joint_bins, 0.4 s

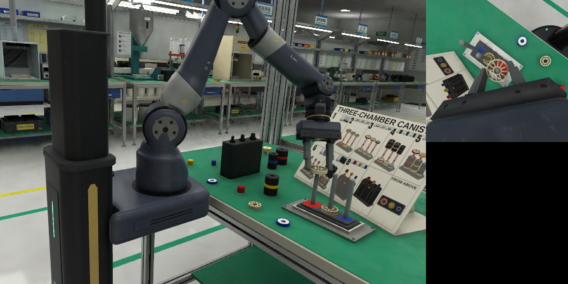R joints 29 31 92 -29 64 -67, 372 -284 137, -27 -34 -90, -79 61 0, 48. Torso joints 464. Base. Camera -428 -757 413, 64 73 -25, 76 -64 7

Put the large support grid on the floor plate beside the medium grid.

128 150 137 119 101 146 99 128 128 128 128
